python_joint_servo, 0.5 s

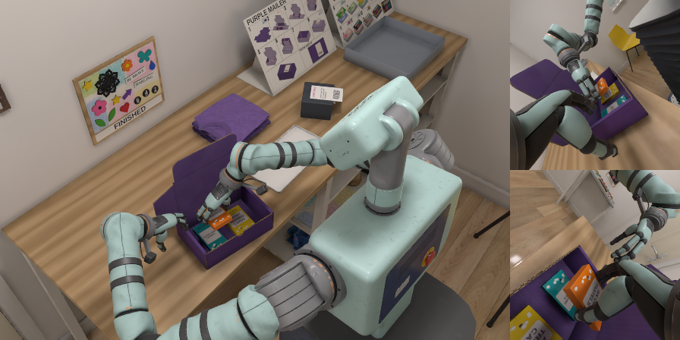R joints 57 19 -48 98 76 -86 12, 451 74 906, 17 -4 -99, 16 99 -1, 54, tips 13 7 105, 18 73 106, 3 73 105. L joints 36 55 -22 99 127 -90 -29, 459 211 931, 2 -18 -98, -7 98 -18, 64, tips 12 -1 104, 18 -77 106, 3 -77 106. Torso joints 257. Base. Camera -201 601 1974, 47 -49 -73, -72 -69 0
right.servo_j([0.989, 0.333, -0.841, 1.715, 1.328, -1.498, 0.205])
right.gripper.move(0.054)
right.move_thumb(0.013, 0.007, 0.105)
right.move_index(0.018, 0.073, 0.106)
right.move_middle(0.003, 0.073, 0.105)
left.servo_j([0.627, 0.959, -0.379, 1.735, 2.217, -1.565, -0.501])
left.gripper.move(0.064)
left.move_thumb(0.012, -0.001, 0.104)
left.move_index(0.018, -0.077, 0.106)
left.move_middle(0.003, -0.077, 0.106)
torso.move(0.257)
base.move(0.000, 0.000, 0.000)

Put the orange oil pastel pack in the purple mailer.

right.servo_j([0.993, 0.308, -0.847, 1.686, 1.305, -1.480, 0.194])
right.gripper.move(0.039)
right.move_thumb(0.013, 0.017, 0.105)
right.move_index(0.018, 0.068, 0.106)
right.move_middle(0.004, 0.069, 0.105)
